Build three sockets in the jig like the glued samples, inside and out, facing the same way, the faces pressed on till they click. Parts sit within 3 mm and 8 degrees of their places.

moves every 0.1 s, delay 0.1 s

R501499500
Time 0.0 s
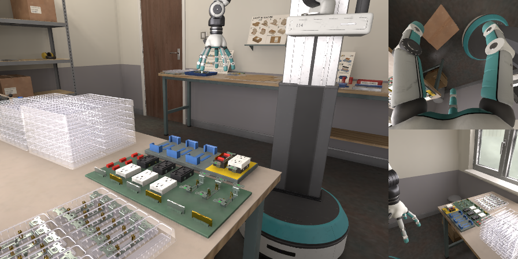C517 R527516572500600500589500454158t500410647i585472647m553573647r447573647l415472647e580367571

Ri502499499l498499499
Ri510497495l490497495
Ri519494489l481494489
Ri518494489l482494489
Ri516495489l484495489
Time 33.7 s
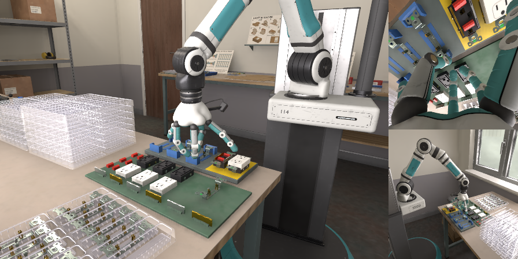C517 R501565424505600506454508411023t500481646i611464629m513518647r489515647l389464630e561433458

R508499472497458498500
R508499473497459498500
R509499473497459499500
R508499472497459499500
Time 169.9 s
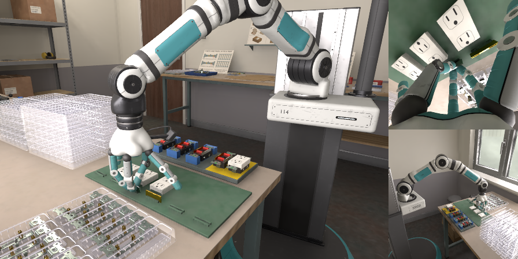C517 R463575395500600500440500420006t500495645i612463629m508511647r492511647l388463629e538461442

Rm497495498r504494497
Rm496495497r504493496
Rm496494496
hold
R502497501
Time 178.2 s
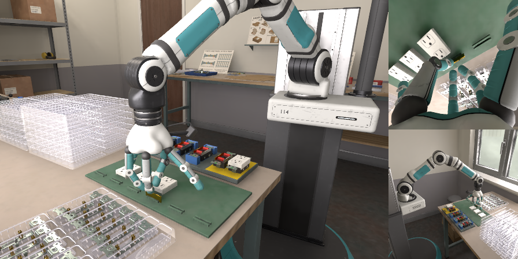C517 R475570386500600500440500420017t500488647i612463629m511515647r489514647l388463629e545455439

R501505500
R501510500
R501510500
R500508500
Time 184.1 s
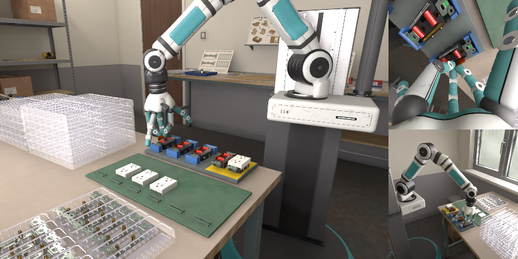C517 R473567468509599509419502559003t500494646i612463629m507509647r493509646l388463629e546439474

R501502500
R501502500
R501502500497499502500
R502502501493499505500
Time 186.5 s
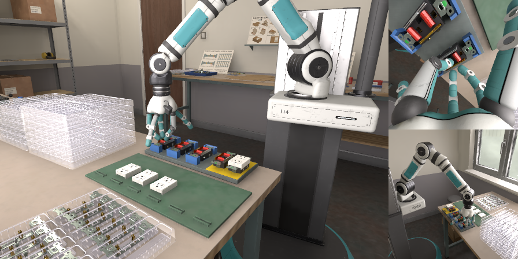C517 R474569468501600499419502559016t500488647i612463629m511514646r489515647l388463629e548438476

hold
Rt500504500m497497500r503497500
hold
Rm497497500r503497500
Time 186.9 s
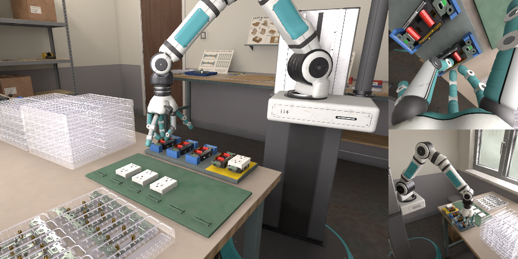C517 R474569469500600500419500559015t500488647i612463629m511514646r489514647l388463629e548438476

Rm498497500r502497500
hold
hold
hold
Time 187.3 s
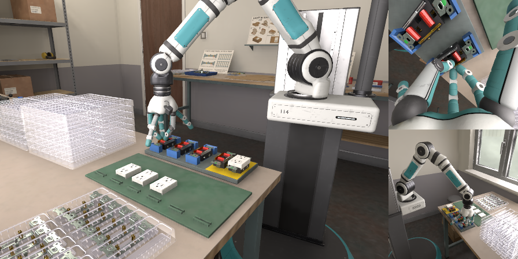C517 R474569469500600500419500559007t500492647i612463629m508511647r492511647l388463629e548438476

R501499500
hold
hold
hold
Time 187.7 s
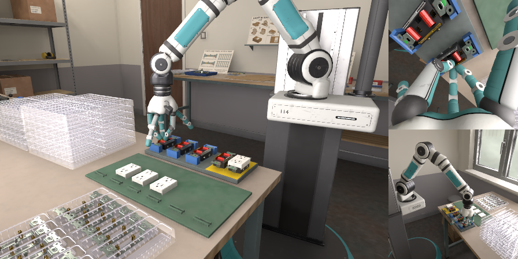C517 R474569469500600500419500559006t500492647i612463629m508510647r492510647l388463629e548438476

Rt500496500m502504500r498504500
hold
Rm502504500r498504500
Rm502503500r498502500
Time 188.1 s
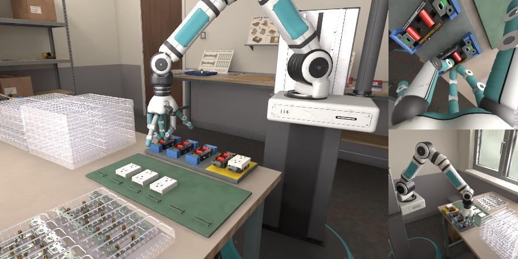C517 R474569468500600500419500559012t500488647i612463629m509513646r491513647l388463629e548438476

hold
hold
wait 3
R500492498500496500500t500494500i501500500l499500500
R499487495500490500500t500490500m502503500r498503500
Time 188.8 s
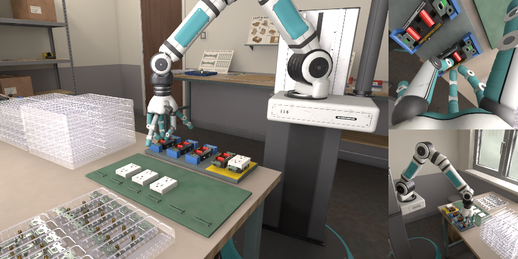C517 R474569468500600500419500558016t500488647i612463629m510515646r489514647l388463629e548438476

R496490488500479500500t500488500m504506500r496506500
R494496482500468500500t500488500m506508500r494509500
R493499479500463500500t500488500m507509500r493510500
R493500479500462500500t500489500m507510500r493510500
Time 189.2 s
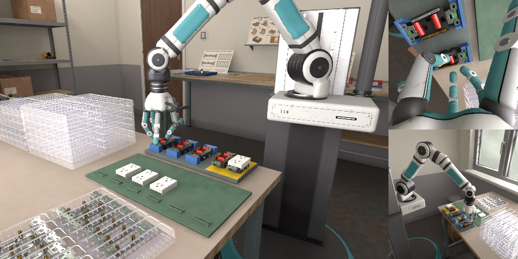C517 R471566462500600500403500524034t500474647i613463629m514520646r485520647l387463629e549437474

R493500478499461500500
R492499478499461500500
R492499479500461500500
R493499479500461500500
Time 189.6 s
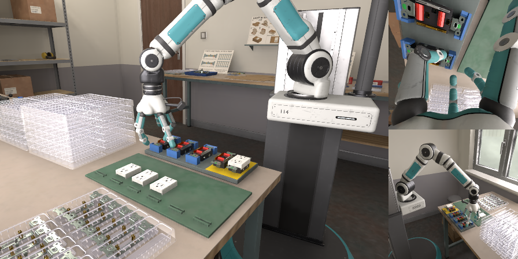C517 R467566452500600500407500464054t500465647i613463629m520529646r480528647l387463629e546440470

R493499478500462501500
R493499479499462501500
R493499479499461500500
R492499479500461500500
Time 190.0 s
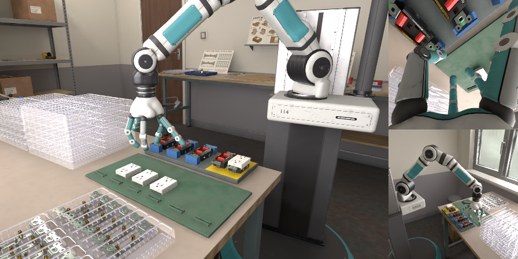C517 R464566443500600500443500418054t500465647i613463629m520529646r479529647l387463629e543443466

R492499478500461500500
R493499479500461500500
R493498479500461501500
R493498479499461501500
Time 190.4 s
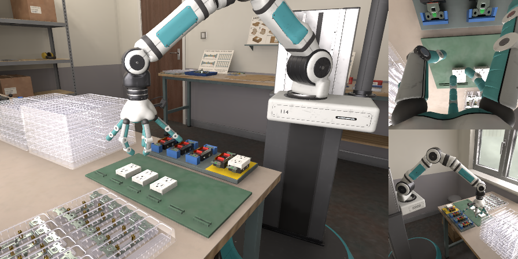C517 R460566433501600500501500400054t500465647i613463629m520529646r479529647l387463629e540447461

R493499478499461500500
R493500479500462500500
R493500480500463500500
R494501482500466500500
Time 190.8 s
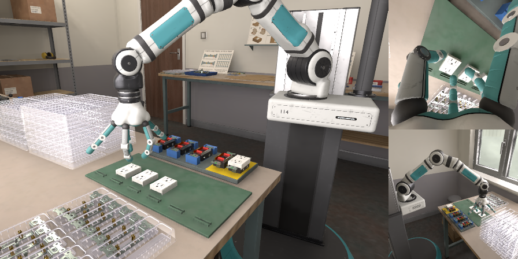C517 R456566423501600500557500418054t500465647i613463629m520529646r479529647l387463629e538451457

R496506487499477501500
R498510493499487501500
R500507497500494500500
hold
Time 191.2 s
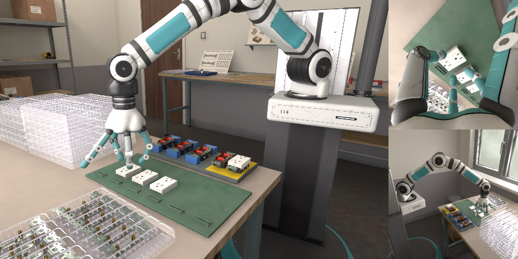C517 R454569418500600500580500440054t500465647i613463629m520529646r479529647l387463629e536456453

hold
hold
hold
R501505501
R501512501
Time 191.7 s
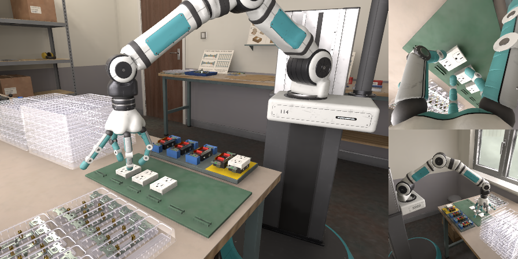C517 R454570418500600500580500440054t500465647i613463629m520529646r479529647l387463629e535456453

R501514501
R500511500
R501505500
hold
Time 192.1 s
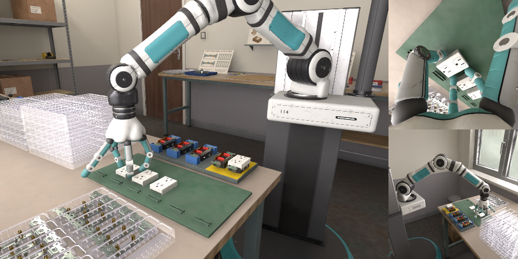C517 R454575418501600500580500440054t500465647i613463629m520529646r479529647l387463629e534459452

hold
hold
Rt500507500i504499496m497495501r504495500l496499496
hold
Rm497494500
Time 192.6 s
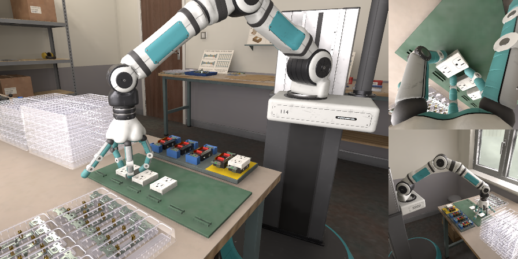C517 R454575418500600500580500440050t500468647i614463628m520528647r481527647l386463628e533459452

Ri503499497r502496499l497499496
Rt500504499m497495499r503494499
Rt500506498m495493498r504492498l498499497
Rt500507497m494492497r505491498l496499496
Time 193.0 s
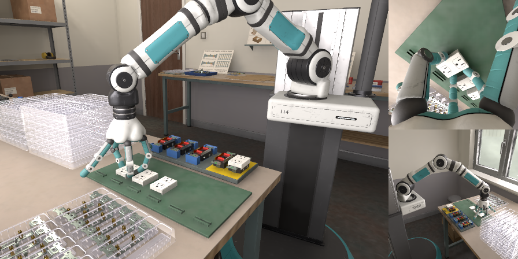C517 R454575418500600500580500440045t500470647i617462625m518525647r482525647l385463627e533459452

Rt500509496i501499498m493491496r505491496l496499496
Rt500511495
Rt500513494i502499498m495492496r504493496
hold
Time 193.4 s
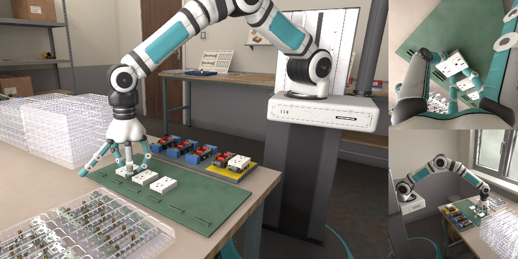C517 R454575418500600500580500440042t500470647i615462626m517523647r483523647l382462624e533459452

hold
R502487502
R505475505
R516471515
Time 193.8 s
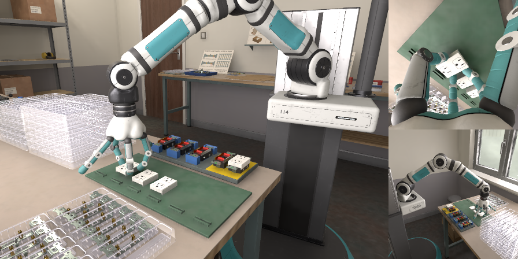C517 R454572418500600500580500440043t500471646i618462624m517524647r483524647l381462623e534458453

R527475526500499500500
R535483533
R539492537500499500500
R541497539
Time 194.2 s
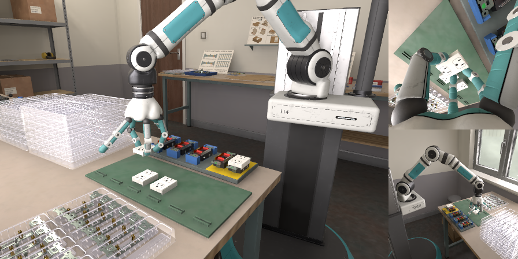C517 R467563430500600500581500441043t500471646i618462624m517524647r483524647l381462623e544444459

R542499540
R541499539
R538500536500499499500
R529503527
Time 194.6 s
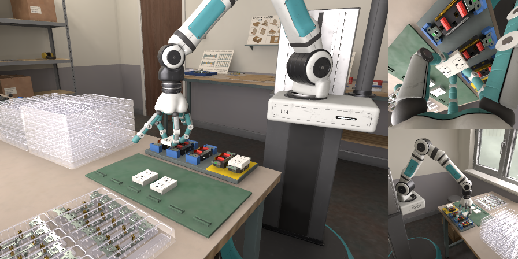C517 R485563447500600499581500441043t500471646i618462624m517524647r483524647l381462623e557433468

R518506517
R508504508
hold
hold
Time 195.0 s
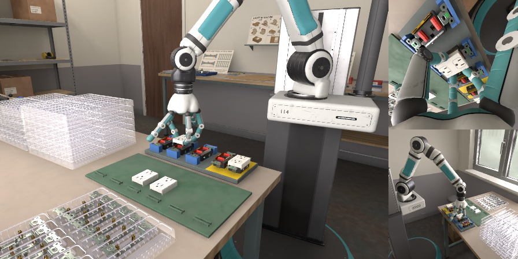C517 R492565454500600499581499442043t500471646i618462624m517524647r483524647l381462623e561430472

R501500500501500500500
hold
hold
hold
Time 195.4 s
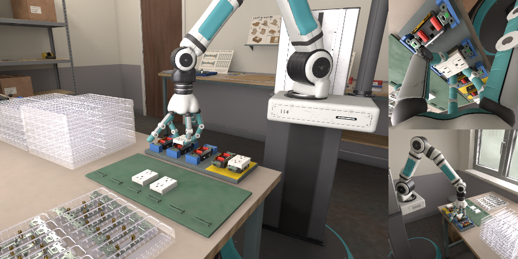C517 R492565454500600500581500442043t500471646i618462624m517524647r483524647l381462623e561430471

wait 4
R500503501499499499500
R499507501
R499507501499500499500
R500506500
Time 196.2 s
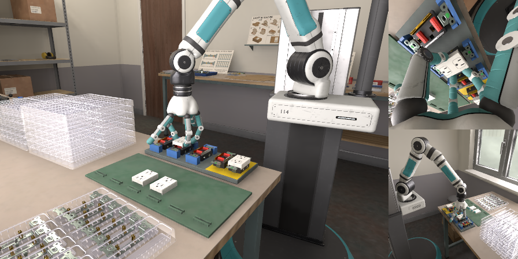C517 R492567454501600499582498442043t500471646i618462624m517524647r483524647l381462623e560431471

R501505500
R501504500
hold
hold
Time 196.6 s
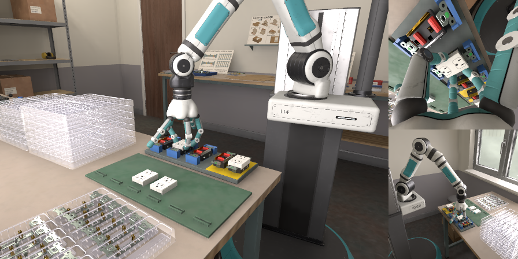C517 R492570454502600499582498442043t500471646i618462624m517524647r483524647l381462623e558432471

hold
Rt500489500m504505500r496505500
Rt500490499m503504499r497504499
Rt500491498m503504499r497504499
Rt500496500m504505500r497505500
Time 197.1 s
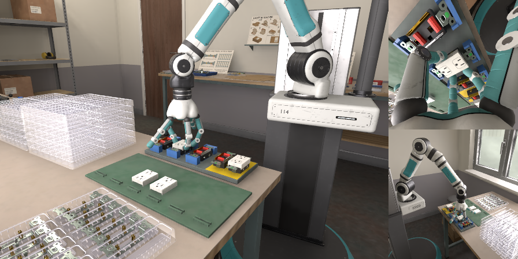C517 R492569454502600499582498442051t500464646i618462624m518526647r481526647l381462623e558432471

Rt500501501m502503500r498503500
hold
hold
Rt500501500
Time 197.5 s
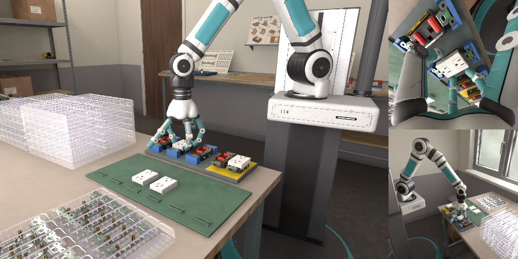C517 R492569454502600499582498442058t500462646i618462624m521530646r478530646l381462623e558432471

Rt500501500m500499500
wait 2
R499490498
R497482493
R489485477
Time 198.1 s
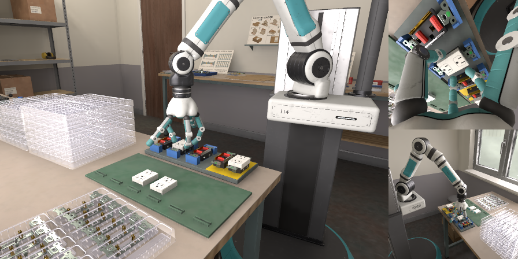C517 R491567453502600499582498442057t500463646i618462624m521529646r478530646l381462623e558432471

R480494461501501500500
R476499453501501500500
R475500451
R476500451499501501500
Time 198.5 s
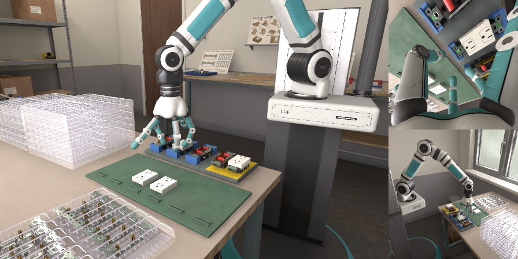C517 R482564436502600500581499441057t500463646i618462624m521529646r478530646l381462623e555435465

R476500452
R477501454500501501500
R479504458
R486509471
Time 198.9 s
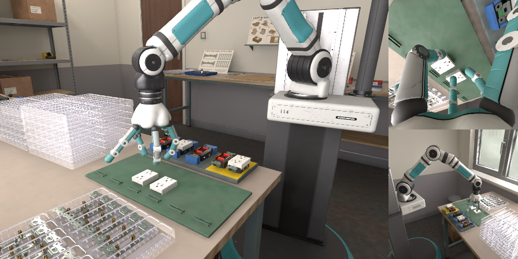C517 R471565414501600501580500440057t500463646i618462624m521529646r478530646l381462623e546444454

R493512485499500501500
R497508494
hold
hold
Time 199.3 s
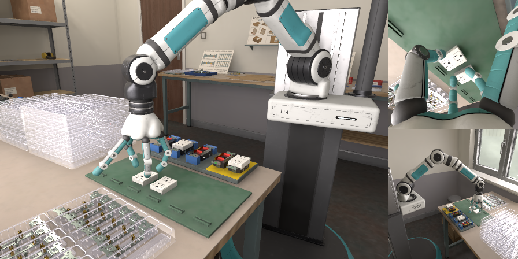C517 R468569408501600500580500440057t500463646i618462624m521529646r478530646l381462623e542451449

hold
hold
R501506501
R501512501
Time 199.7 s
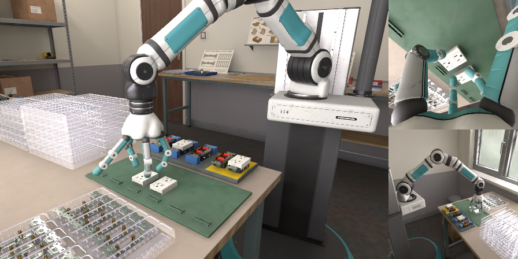C517 R468570408500600500580500440057t500463646i618462624m521529646r478530646l381462623e542451449

R501513500
R501511500
R501506501
hold
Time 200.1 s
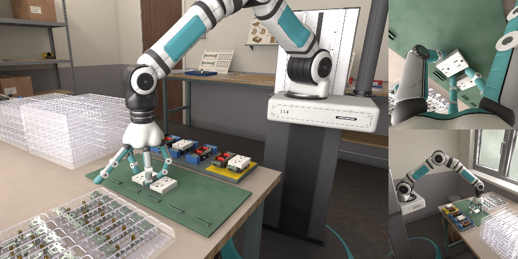C517 R468575408500600500580500440057t500463646i618462624m521529646r478530646l381462623e540453448

hold
hold
Rt500508500m496495500r503495501
hold
Rm496495500r504495500
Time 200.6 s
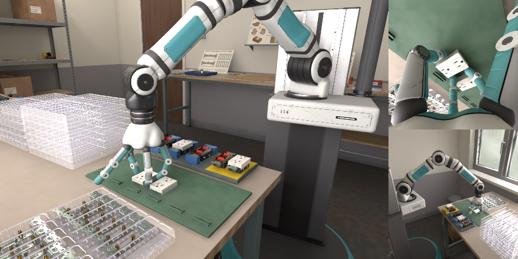C517 R468575408500600500580500440052t500467646i618462624m520528647r479529647l381462623e540453448

Rm498497500r503496499
Rt500503500m497494500r504495499
Rt500505500r505493499
Rt500507499m497493499
Rt500508498m496492497r505493498
Rt500509496m495491496r506492496
Rt500510495m496492496
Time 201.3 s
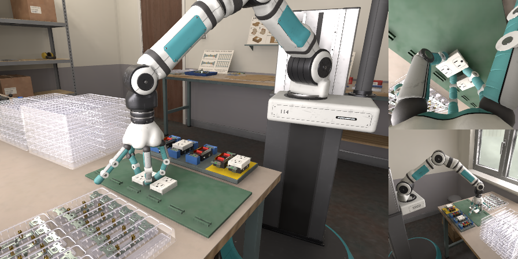C517 R468575408500600500580500440044t500470648i618462624m518524648r483524648l381462623e540453448

hold
hold
R501487501500502500500
R502474502500505500500
R507470507500516500500
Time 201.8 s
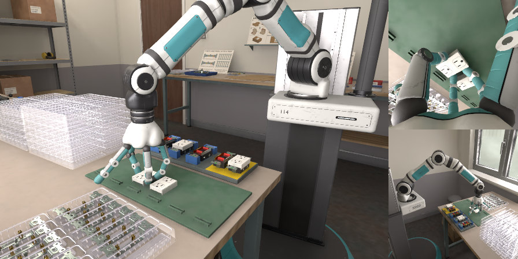C517 R468573408500600500579500439043t500470647i618462624m518524647r483524647l381462623e541452449

R513474512500528500500
R516484514500536500500
R517494515500539500500
R517499516500540500500
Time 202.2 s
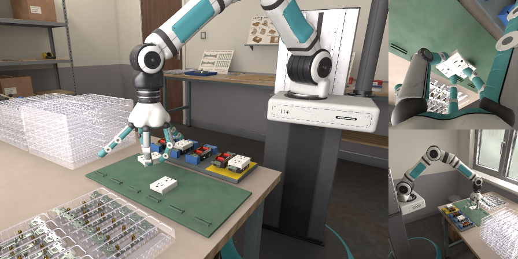C517 R472563412500600500551500414043t500470647i618462624m518523647r484524647l381462623e547444453

R518499516500540499500
R518499516500540499500
R517499516500540500500
R517499516500540500500
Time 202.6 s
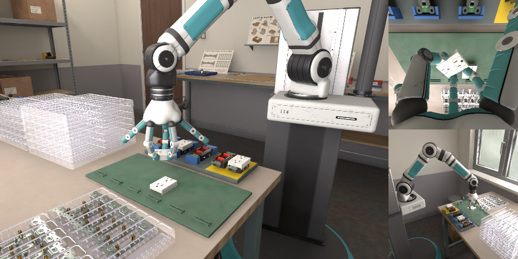C517 R480563419500600500491500400043t500470647i618462624m518523647r484524647l381462623e552439457

R517499516500540499500
R517499516500540499500
R517499516501540500500
R517499516501540500500
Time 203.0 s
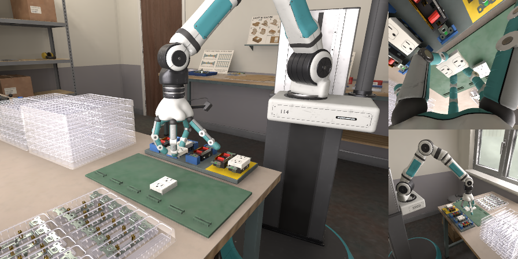C517 R488563426500600499434500425043t500470647i618462624m518523647r484524647l381462623e557434460

R518499516500540500500
R518499516500540500500
R517499516500540499500
R517499516500540499500
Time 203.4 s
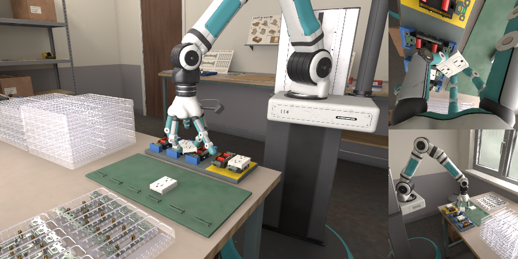C517 R495563433500600500403500477043t500470647i618462624m518523647r484524647l381462623e563431464

R517499516500539500500
R517499516500538500500
R515500514500535500500
R511503510500526500500
